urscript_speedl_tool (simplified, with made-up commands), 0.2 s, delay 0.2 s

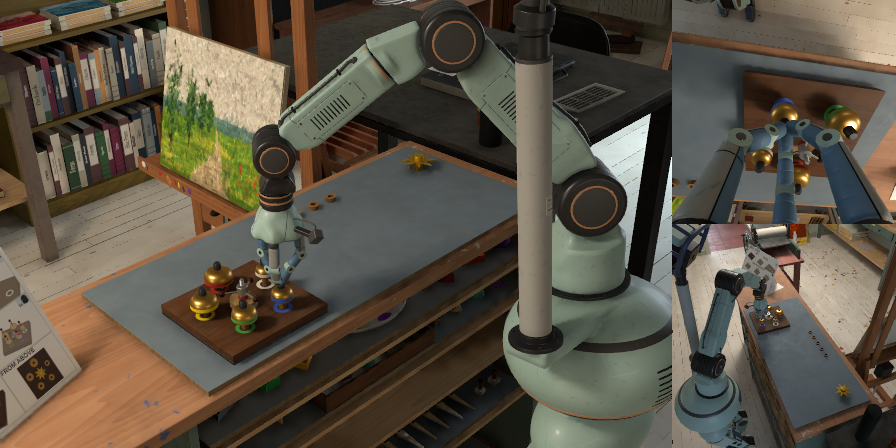R -131 873 1362, -2 100 1, -93 -1 -36, 0, tips 0 -5 145, 7 6 147, -6 6 148. Base. Camera 1877, -2 49 87, 100 3 0

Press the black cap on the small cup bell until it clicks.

speedl(in_tool([-0.002, 0.000, -0.067, 0.00, 0.00, 0.00]), a=5)
rq_move(249)
set_thumb([0.000, -0.076, 0.014])
set_index([0.075, 0.043, 0.018])
set_middle([-0.079, 0.043, 0.019])
set_base([0.000, 0.000, 0.00])
